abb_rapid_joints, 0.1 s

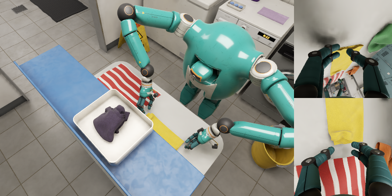R joints 117 65 -125 127 46 -30 110, 448 -128 871, 37 34 -87, 92 -4 38, 42, tips 0 -31 145, 12 29 147, -12 29 147. L joints 79 80 -86 132 -134 43 95, 438 179 862, 45 -33 -83, 89 17 41, 16, tips 0 17 146, 12 -16 147, -12 -15 147. Torso joints 460. Base. Camera 845 239 1809, -41 -37 -83, -70 72 2
T_ROB_R: MoveAbsJ [116.6,65.1,-124.7,127.0,46.2,-29.6,109.8], vmax, fine, tool0;
T_ROB_R: g_MoveTo 42.2;
T_ROB_R: Set_thumb [0.0,-30.5,145.4];
T_ROB_R: Set_index [11.5,28.7,146.8];
T_ROB_R: Set_middle [-11.5,28.8,146.5];
T_ROB_L: MoveAbsJ [79.0,80.2,-86.2,132.1,-134.0,43.3,94.7], vmax, fine, tool0;
T_ROB_L: g_MoveTo 15.6;
T_ROB_L: Set_thumb [0.0,17.1,145.6];
T_ROB_L: Set_index [11.5,-15.7,146.6];
T_ROB_L: Set_middle [-11.5,-15.4,146.6];
Set_torso [460.1];
Set_base [0.0,0.0,0.0];

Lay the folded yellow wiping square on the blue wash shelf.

T_ROB_R: MoveAbsJ [121.7,62.3,-127.8,124.3,58.8,-26.4,97.6], vmax, fine, tool0;
T_ROB_R: g_MoveTo 44.1;
T_ROB_R: Set_thumb [0.0,-31.5,145.3];
T_ROB_R: Set_index [11.5,30.0,146.7];
T_ROB_R: Set_middle [-11.5,30.1,146.4];
T_ROB_L: g_MoveTo 15.8;
T_ROB_L: Set_thumb [0.0,16.8,145.7];
T_ROB_L: Set_index [11.5,-16.0,146.7];
T_ROB_L: Set_middle [-11.5,-15.7,146.7];
Set_base [0.2,-0.1,0.0];
